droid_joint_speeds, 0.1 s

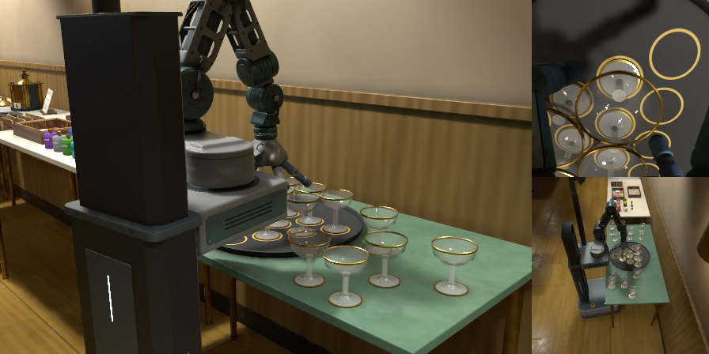R joints -73 86 19 145 0 16 -85, 337 106 804, 0 0 -100, 31 95 0, 105, tips 0 -63 157, 130 0 132, 0 62 157, -130 0 132. Torso joints 583. Base. Camera -729 -753 1227, 75 61 -26, 62 -78 -2

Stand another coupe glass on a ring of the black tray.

[-0.17, 0.20, -0.24, -0.08, 0.00, 0.32, -0.03, 0.35, 0.000, 0.000, 0.000, 0.000, 0.000, 0.000, 0.000, 0.000, 0.000, 0.000, 0.000, 0.000, -0.001, 0.000, 0.000, 0.00]
